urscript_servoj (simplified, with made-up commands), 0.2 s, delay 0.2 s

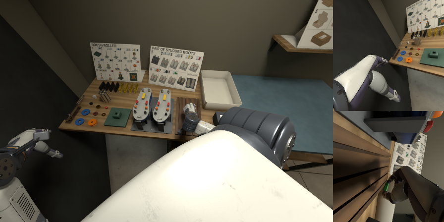R joints -32 34 -2 124 -33 -74 20, 325 -471 52, -11 -78 -62, 99 -14 0, 12, tips 15 28 124, 15 68 125, 7 43 64, -10 41 57, -22 41 52. L joints 19 18 -10 135 12 -102 28, 497 198 253, 18 -9 -98, -98 -8 -18, 96, tips 15 12 123, 21 -106 124, 4 -106 125, -13 -107 122, -28 -104 102. Torso joints 818. Base. Head -40 54. Camera 106 -46 672, 45 -37 -81, -64 -77 0
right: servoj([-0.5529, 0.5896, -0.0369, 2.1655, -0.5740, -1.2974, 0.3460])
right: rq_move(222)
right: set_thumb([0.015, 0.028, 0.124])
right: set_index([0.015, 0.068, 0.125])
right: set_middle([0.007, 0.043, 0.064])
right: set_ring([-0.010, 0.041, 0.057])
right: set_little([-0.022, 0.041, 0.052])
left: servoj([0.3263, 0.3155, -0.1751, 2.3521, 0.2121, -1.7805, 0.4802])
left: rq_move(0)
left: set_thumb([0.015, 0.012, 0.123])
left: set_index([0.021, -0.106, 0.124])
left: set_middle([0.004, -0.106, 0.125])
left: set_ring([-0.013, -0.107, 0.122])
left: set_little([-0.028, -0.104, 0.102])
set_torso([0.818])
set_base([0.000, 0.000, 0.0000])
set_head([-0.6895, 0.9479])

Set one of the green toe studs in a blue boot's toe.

right: servoj([-0.5754, 0.8242, 0.2306, 2.4179, 0.2423, -1.2376, 0.2253])
right: rq_move(255)
right: set_thumb([0.017, 0.040, 0.121])
right: set_index([0.017, 0.055, 0.121])
right: set_middle([0.007, 0.045, 0.062])
right: set_ring([-0.011, 0.042, 0.056])
right: set_little([-0.022, 0.042, 0.051])
left: servoj([0.3279, 0.3154, -0.1746, 2.3502, 0.2130, -1.7809, 0.4796])
